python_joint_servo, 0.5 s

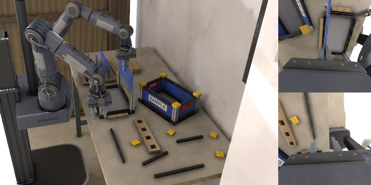R joints 18 -5 -20 120 -21 54 63, 260 -423 146, 0 1 -100, -100 0 0, 45. L joints -41 50 -7 66 -9 75 -51, 493 -88 198, 0 -4 -100, -100 1 0, 3. Torso joints 503. Base. Camera 6 -1636 1086, 29 79 -54, 95 -32 4
right.servo_j([0.311, -0.080, -0.350, 2.088, -0.372, 0.946, 1.100])
right.gripper.move(0.045)
left.servo_j([-0.716, 0.880, -0.127, 1.145, -0.159, 1.305, -0.896])
left.gripper.move(0.003)
torso.move(0.503)
base.move(0.000, 0.000, 0.000)

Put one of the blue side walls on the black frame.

left.servo_j([-0.717, 0.887, -0.154, 1.193, -0.143, 1.246, -0.911])
left.gripper.move(0.000)
